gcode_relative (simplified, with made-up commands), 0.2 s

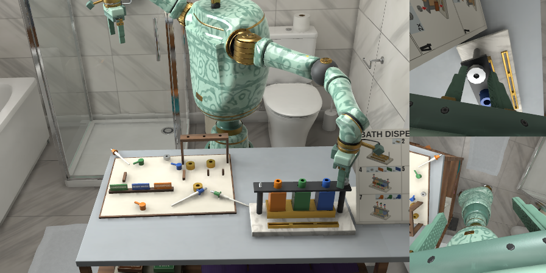R 443 -118 419, -1 0 -100, 0 -100 0, 110. L 56 792 147, 0 -1 -100, 87 50 0, 35. Base. Camera 945 1614 1032, -38 -76 -53, -88 47 -3

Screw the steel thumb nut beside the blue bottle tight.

T2 G91 G1 X-0.7 Y-0.2 Z0.9 A0.0 B0.3 C23.8 S35.2
